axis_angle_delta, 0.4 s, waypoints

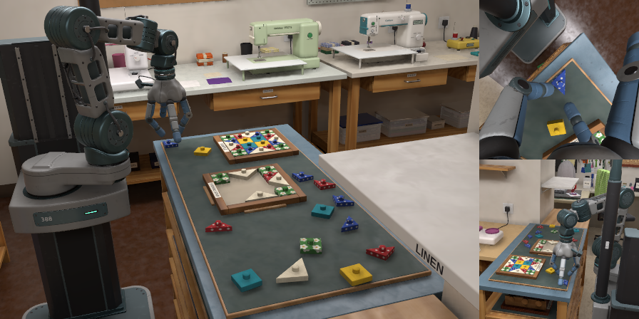R -27 341 65, 0 0 -100, -3 100 0, 31, tips 0 -25 157, 124 0 138, 0 25 158, -124 0 138. Base. Camera 1373 184 547, -89 23 -39, 27 96 -4

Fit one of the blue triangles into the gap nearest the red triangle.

position: -0.1 0.0 -2.5; rotation: -0.19 -0.20 0.96 0.2; gripper: 3.1; thumb: 0.0 0.0 0.0; index: 0.0 0.0 0.0; middle: 0.0 0.1 0.0; ring: 0.0 0.0 0.1
